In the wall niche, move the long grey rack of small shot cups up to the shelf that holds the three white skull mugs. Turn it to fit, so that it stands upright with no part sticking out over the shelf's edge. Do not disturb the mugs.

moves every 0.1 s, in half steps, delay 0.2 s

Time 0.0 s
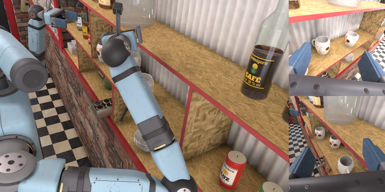C533 R487563446504507600597476497094e530636353 L419584544596507474473507404094e352678563

hold
L504518500500498504500
L511546500498494511500
L518574497494490519500
L523596498495486526500
L525608497494484530500
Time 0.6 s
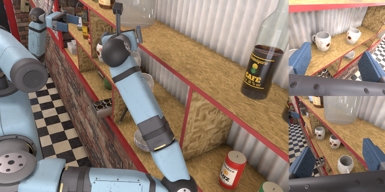C533 R487563446504507600597476497094e530636353 L420589544596511476475505403094e351681561

L525610497494484530500e462540463
L523610498494484530500e464538462
L522610496494484530500e461532465
L519610495494484530500e460526468
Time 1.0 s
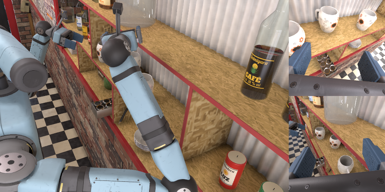C533 R487563446504507600597476497094e530636353 L426614543594532487488495401094e343690553

L519610495494484530500
L518610496494484530500
L515610494496484529500
L514610491496484529500
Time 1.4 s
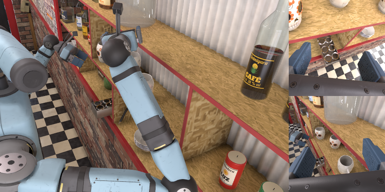C533 R487563446504507600597476497094e530636353 L430636542587549495500490401094e335696546

L512610487496482529500e477514474
L511608483498480529500
L509606478497480527500
L507602474498480529500
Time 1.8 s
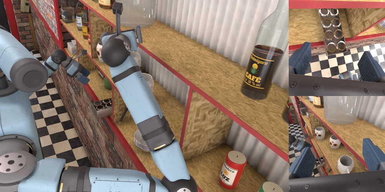C533 R487563446504507600597476497094e530636353 L434664540572569505518488402094e328699540

L507598472499478530500
L518584478499478530500
L538570488499480530500e561502526
L547548495499484526500e568484545
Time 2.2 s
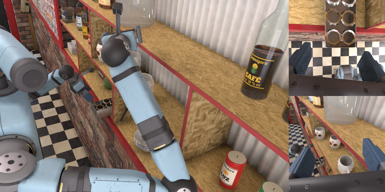C533 R487563446504507600597476497094e530636353 L436686534554583514535493407094e327702536

L540522500501488519500e561474548
L524506502500494511500e540480532
L509500501e516492513
Le503498503
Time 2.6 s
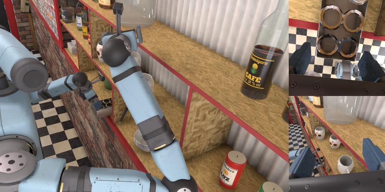C533 R487564446504507600597476497094e530636353 L445695533537591519546500411094e341699544

hold
hold
L514502508e508490510
L532504518e522478524
L543512524500498500500e527482522
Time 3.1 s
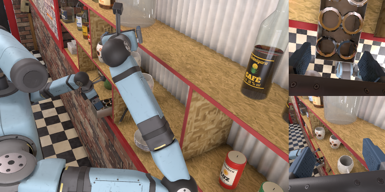C533 R487563446505507600597476497094e530636353 L446695533536591519546500411094e343698546

L543520524
L537526520
L532530518
L532532516
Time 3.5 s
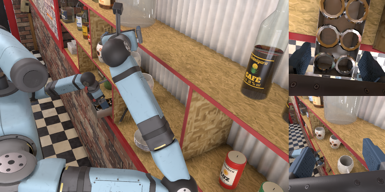C533 R487564446504507600597476497094e530636353 L454697538535592519547500412094e348695549

L532532516
L532528516
L532522518
L530518517
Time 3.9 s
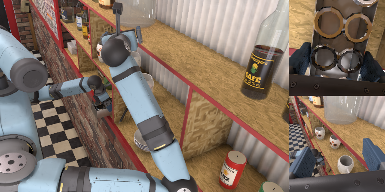C533 R487563446504507600597476497094e530636353 L461704542536592519547500412094e352697548

L527514515
L521508511
hold
hold
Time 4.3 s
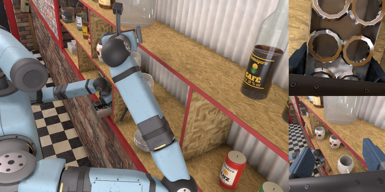C533 R487563446504507600597476497094e530636353 L468709545536592519547500412094e357698547

L498500501500500500477
hold
L500500500
hold
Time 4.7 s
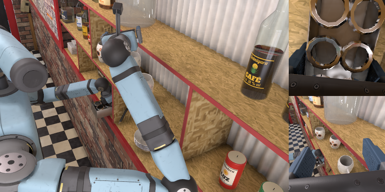C533 R487563446504507600597476497094e530636353 L469709546536591519547500412090e358698547

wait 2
L490494495
L479486489
L473478485
L473472485
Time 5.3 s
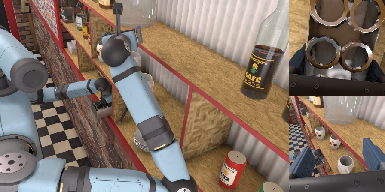C533 R487564446504507600597476497094e530636353 L468709546535592519547500412090e357698547

L476474488
L481482490
L490490495
hold
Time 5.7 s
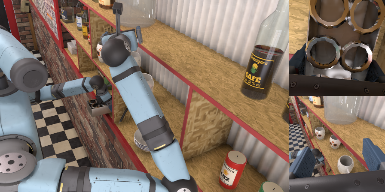C533 R487563446504507600597476497094e530636353 L462704542536591519547500412090e353697549

hold
hold
L473492497499510498500
L445486495499522498500e436478511
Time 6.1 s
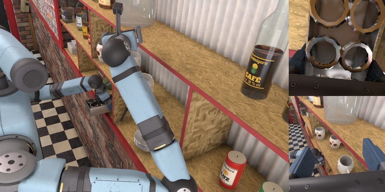C533 R487563446504507600597476497094e530636353 L461703542535592519547500412090e353696549

L423482493502530499500
L411480491502534499500
L405476487500536500500
L406474484498536501500
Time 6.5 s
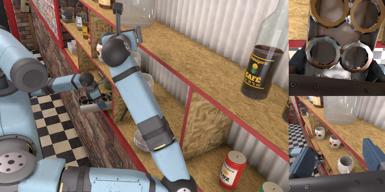C533 R487563446504507600597476497094e530636353 L448700541539591513531500405090e340692551

L422472480501536502500e409418515
L440474478501536502500
L456476474500538500500
L465480468500538500500
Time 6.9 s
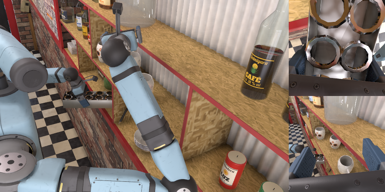C533 R486563446504507600597476497094e530636353 L430694537541591501503500400090e317674556

L471482462500538500500
L478482459500536500500
L490480461500536500500
L502474461500536500500e523490517
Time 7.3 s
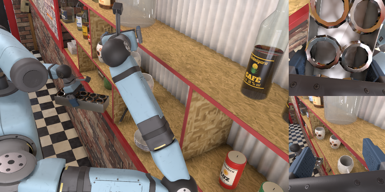C533 R487563446504507600597476497094e530636353 L422690529539591490474500404090e308662557

L517462459498534501500e549534511
L528452460498532501500e574572504
L535448457499528498500e592568506
L540446453499524498500
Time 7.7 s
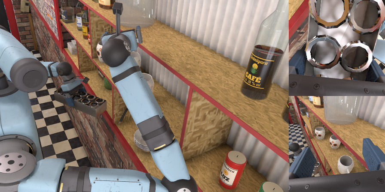C533 R487563446504507600597476497094e530636353 L424684520534592479449500414090e313662560

L543442450500522500500
L548440441500520500500
L553436431499520498500
L553438425497520499500e648496508
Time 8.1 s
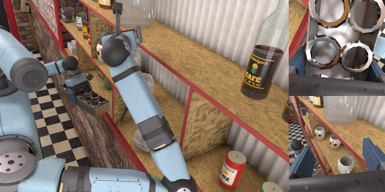C533 R487563446505507600597476497094e530636353 L433672510530592474434500425090e336674563

L553442420497518499500e637456519
L555448419499516498500e633446512
L557452419499516498500e632446499
L559456418497514499500e628454484
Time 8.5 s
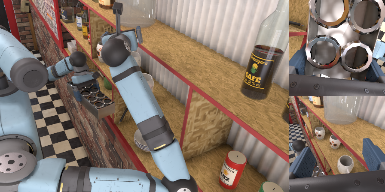C533 R487564446505507600597476497094e530636353 L445659493526592470424500435090e369673565

L560462415497512499500e620448478
L561464413497512499500e618452466
L562464415497512499500
L560466415497510499500
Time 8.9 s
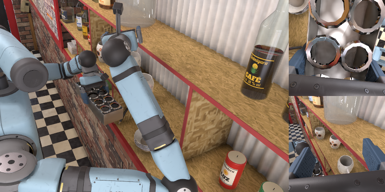C533 R487563446505507600597476497094e530636353 L458650474522592467417500444090e398662562

L557466419497508499500
L546472434497508499500
L532478454
L517488477497502499500
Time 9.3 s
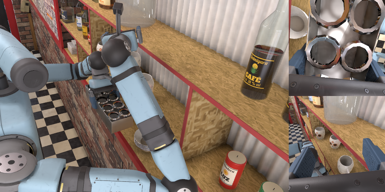C533 R487564446504507600597476497094e530636353 L470643456519592465413500451090e422655550

L506494493
hold
hold
hold
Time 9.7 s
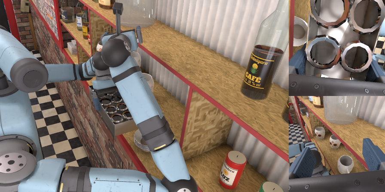C533 R487563446504507600597476497094e530636353 L473641451519591464412500453090e429652545

Le494472517
Le486436535
Le482420539
Le481416535
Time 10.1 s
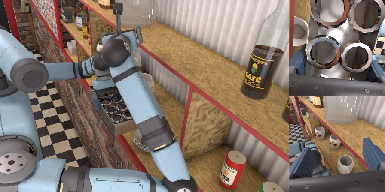C533 R487564446504507600597476497094e530636353 L473641451519591464412500453090e429650546

Le480416531
Le479414525
Re500498496 Le482416520
Le480414514
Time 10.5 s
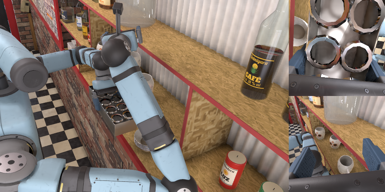C533 R487563446504507600597476497094e530636353 L473641451519591464412500453090e425632554

Le481416507
Le479416506
Le479418501
Le482428496
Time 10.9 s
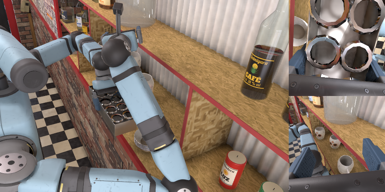C533 R487563446504507600597476497094e530636352 L473641451519591464412500453090e421614557

hold
L501498502
hold
hold
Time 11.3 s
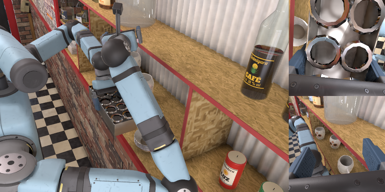C533 R487563446504507600597476497094e530636352 L473641451519591464412500453090e417600556

hold
L515498477e521488481
L534498453
L547498433
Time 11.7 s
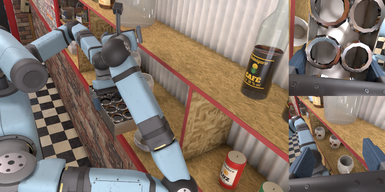C533 R487563446504507600597476497094e530636352 L474641451519591464412500452090e417600557

L554498422
L557498419
L558498421
L561498430
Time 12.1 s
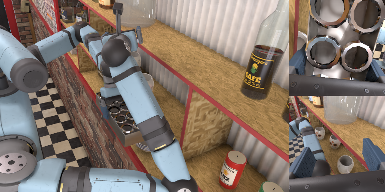C533 R487564446504507600597476497094e530636352 L483641438519592464412500453090e430598545

L569498444e546498436
L571498473
L573498500
L567498520499498498500
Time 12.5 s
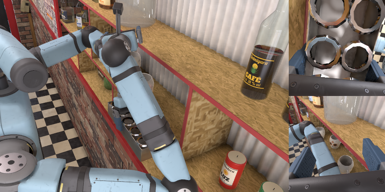C533 R487563446504507600597476497094e530636352 L499641422519592464412500453090e443598529

L560498529
L557500532
L557500532
L557498532
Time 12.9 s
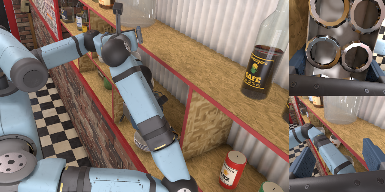C533 R487564446505507600597476497094e530636352 L511641425519591464412500452090e447601525

L557498532
L557500532
L556500530
L557498532
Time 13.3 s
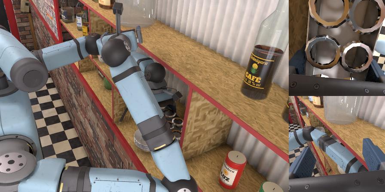C533 R487564446504507600597476497094e530636352 L526642433519591464412500452090e448604523

L553498533
L541500536
L526502540
L508504538
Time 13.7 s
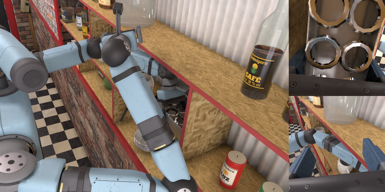C533 R487564446505507600597476497094e530636352 L537642439519591464412500452090e451607520

L494508530
L493512515
L496514506
L499510503
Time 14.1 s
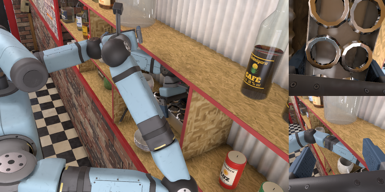C533 R487563446504507600597476497094e530636352 L539644448520591464412500452090e450609522

hold
hold
hold
L500502500500500500510
hold
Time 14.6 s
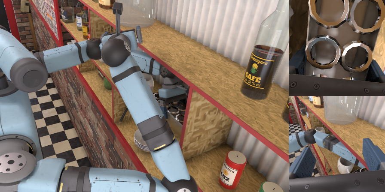C533 R487563446504507600597476497094e530636352 L539645448520591464412500452090e449610524

hold
hold
L501496497
L504476492499500498500
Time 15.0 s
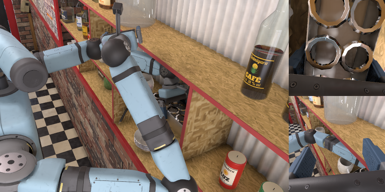C533 R487563446504507600597476497094e530636352 L539646448520591464412500452094e449610524

L507456485495500498500
L512452476485500493500
L518456470476500488500
L520460467473500485500
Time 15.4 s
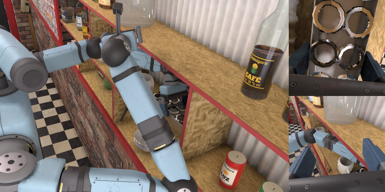C533 R487563446504507600597476497094e530636352 L540639446521590461412500452094e450608522

L512464463473500485500
L478474459481500488500
L439486457489500493500e480492533
L416494459
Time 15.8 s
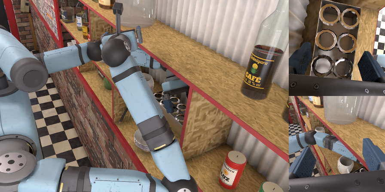C533 R487564446504507600597476497094e530636352 L543632439529579446412500452094e450611522

L406498461
L403500459
L405500459
L405500459
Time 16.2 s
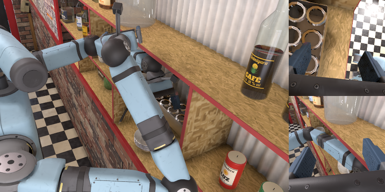C533 R487563446504507600597476497094e530636352 L524630429532575443412501452094e445609530

L411502461
L429502469
L452500480
L477500489
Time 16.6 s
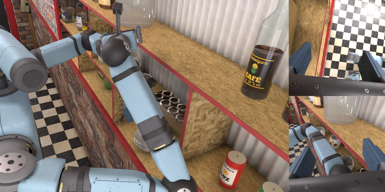C533 R487563446504507600597476497094e530636352 L506630421532575443412501452094e442603534

hold
hold
hold
L500500500
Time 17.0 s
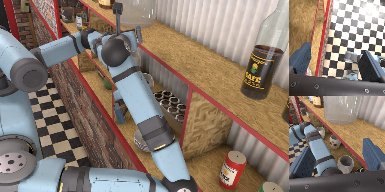C533 R487563446504507600597476497094e530636352 L500630418532576443412500452094e441602534

hold
hold
hold
hold
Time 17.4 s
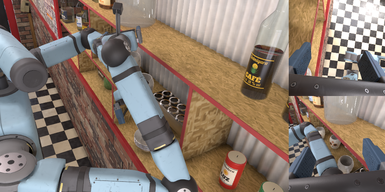C533 R487563446504507600597476497094e530636352 L500630418531576443412500452094e441602534

hold
hold
hold
hold
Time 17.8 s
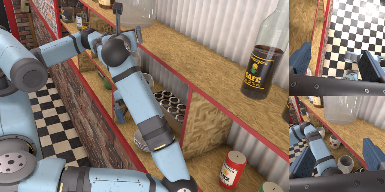C533 R487563446504507600597476497094e530636352 L500630418531576443412500452094e441602534

done
